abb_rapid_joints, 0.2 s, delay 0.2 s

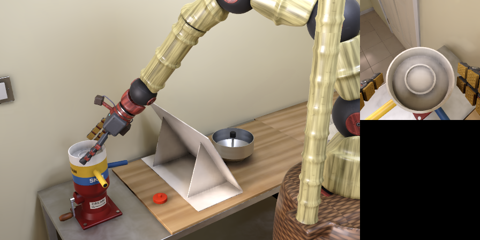R joints -37 22 42 77 100 18 60, 593 539 1021, 31 63 -71, 89 -45 0, 132. Torso joints 323. Camera -569 737 1656, 82 -37 -43, -43 -90 -3
MoveAbsJ [-37.4,22.0,42.4,77.1,100.0,18.2,60.4], vmax, fine, tool0;
g_MoveTo 131.5;
Set_torso [323.0];

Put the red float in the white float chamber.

MoveAbsJ [-36.4,22.6,29.4,87.5,84.6,18.4,74.5], vmax, fine, tool0;
g_MoveTo 91.6;
